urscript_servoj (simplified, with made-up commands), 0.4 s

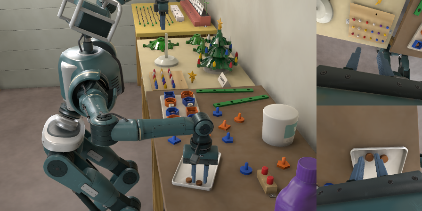R joints 125 82 -126 89 -85 89 -75, 405 -527 28, -1 0 -100, -98 17 1, 26. L joints -9 125 27 84 124 -107 10, 379 443 283, -1 0 -100, 0 -100 0, 40. Torso joints 258. Base. Camera 181 -1631 862, 7 89 -45, 100 -9 -1
right: servoj([2.1893, 1.4283, -2.2022, 1.5454, -1.4892, 1.5620, -1.3072])
right: rq_move(195)
left: servoj([-0.1606, 2.1879, 0.4681, 1.4599, 2.1721, -1.8635, 0.1780])
left: rq_move(162)
set_torso([0.258])
set_base([0.000, 0.000, 0.0000])

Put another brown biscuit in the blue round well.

right: servoj([2.1737, 1.4288, -2.2068, 1.5458, -1.4902, 1.5420, -1.3071])
